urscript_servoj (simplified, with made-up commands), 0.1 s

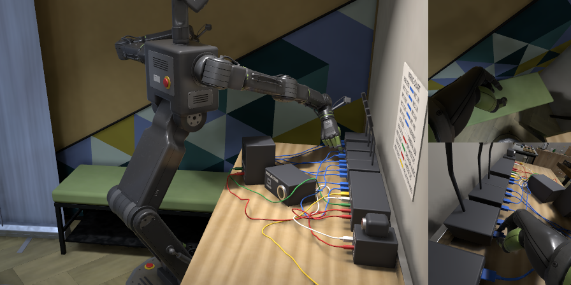R joints 73 5 -107 20 -114 96 -9, 594 -312 48, 29 -35 -89, -77 -64 0, 0, tips 9 40 122, 15 63 126, 6 45 62, -10 43 56, -22 42 51. L joints 125 97 -112 127 -109 75 -82, 413 391 292, 29 -47 -83, -60 -77 22, 10, tips 15 -29 124, 15 -64 126, 6 -44 74, -10 -41 66, -21 -39 60. Torso joints 464. Base. Camera -899 -1624 794, 51 78 -35, 84 -55 0
right: servoj([1.2730, 0.0832, -1.8629, 0.3542, -1.9843, 1.6760, -0.1658])
right: rq_move(255)
right: set_thumb([0.009, 0.040, 0.122])
right: set_index([0.015, 0.063, 0.126])
right: set_middle([0.006, 0.045, 0.062])
right: set_ring([-0.010, 0.043, 0.056])
right: set_little([-0.022, 0.042, 0.051])
left: servoj([2.1868, 1.6904, -1.9516, 2.2189, -1.9030, 1.3015, -1.4317])
left: rq_move(229)
left: set_thumb([0.015, -0.029, 0.124])
left: set_index([0.015, -0.064, 0.126])
left: set_middle([0.006, -0.044, 0.074])
left: set_ring([-0.010, -0.041, 0.066])
left: set_little([-0.021, -0.039, 0.060])
set_torso([0.464])
set_base([0.000, 0.000, 0.0000])

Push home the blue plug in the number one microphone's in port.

right: servoj([1.2779, 0.1028, -1.8700, 0.3895, -1.9971, 1.6659, -0.1522])
right: set_thumb([0.021, 0.077, 0.100])
right: set_index([0.026, 0.017, 0.098])
right: set_middle([0.006, 0.045, 0.063])
left: servoj([2.1865, 1.6876, -1.9522, 2.2184, -1.9035, 1.3015, -1.4292])
left: set_middle([0.005, -0.044, 0.074])
set_base([0.000, 0.000, -0.0001])
